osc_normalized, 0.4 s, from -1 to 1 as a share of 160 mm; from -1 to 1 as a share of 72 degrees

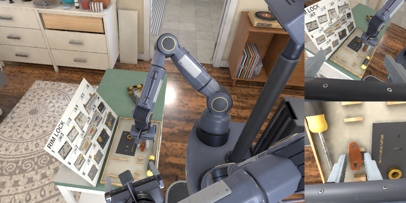R 392 -76 26, -1 0 -100, 100 0 -1, 33. L 369 277 391, 32 -80 -50, -90 -43 11, 110. Base. Camera 290 564 948, 7 -72 -69, -99 -12 3

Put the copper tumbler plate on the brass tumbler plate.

[-0.001, -0.003, -0.013, 0.000, -0.006, 0.000, 1.00, 0.000, 0.000, 0.000, 0.000, 0.000, 0.000, -1.00, 0.000, 0.000, 0.000]
